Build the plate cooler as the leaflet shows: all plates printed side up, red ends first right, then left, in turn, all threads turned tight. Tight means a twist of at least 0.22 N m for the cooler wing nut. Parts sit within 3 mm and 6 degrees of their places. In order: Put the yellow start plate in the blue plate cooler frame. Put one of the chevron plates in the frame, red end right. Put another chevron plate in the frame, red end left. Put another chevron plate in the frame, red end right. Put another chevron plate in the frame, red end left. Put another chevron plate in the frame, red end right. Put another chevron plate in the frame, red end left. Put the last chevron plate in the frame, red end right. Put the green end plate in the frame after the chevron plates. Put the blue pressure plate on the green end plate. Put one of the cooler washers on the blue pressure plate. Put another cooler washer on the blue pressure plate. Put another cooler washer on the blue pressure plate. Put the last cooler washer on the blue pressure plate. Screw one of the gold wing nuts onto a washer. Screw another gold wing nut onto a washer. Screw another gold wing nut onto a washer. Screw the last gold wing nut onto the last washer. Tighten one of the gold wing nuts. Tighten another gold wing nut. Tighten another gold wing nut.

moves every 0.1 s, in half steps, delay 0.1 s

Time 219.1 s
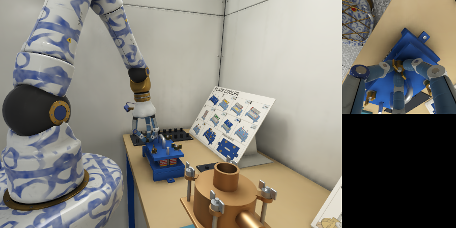C514 R479567429512599500593489536014t500485646i514508647m488507646e447444380

R501500502515610500500i495498497m504499498
R501500502515608500500t500503499i494497497m505498498
R501500502515608500500
R501500502513606500500t500504498i493496496m506497497
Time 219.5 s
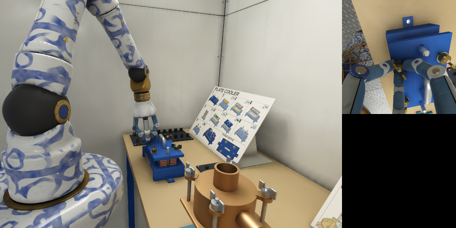C514 R478567429512599500590490457014t500485646i514508646m488507646e442444382

R502500501511592501500
R502500501510574499500i493496497
R502498501508556500500t500505498
R502498501506540500500t500506498i491495496m507496497
